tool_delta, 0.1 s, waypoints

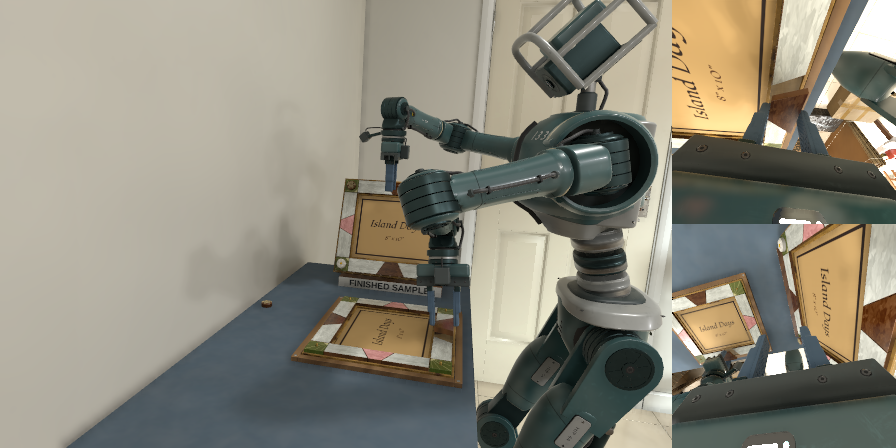R 155 123 1287, 0 100 0, 26 0 97, 44. L 248 377 955, 3 96 -27, 95 -11 -28, 39. Base. Camera 430, 1 18 98, 100 -4 0

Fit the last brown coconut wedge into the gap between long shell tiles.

R499500500500500500500 L507502506500501498491 B500500500
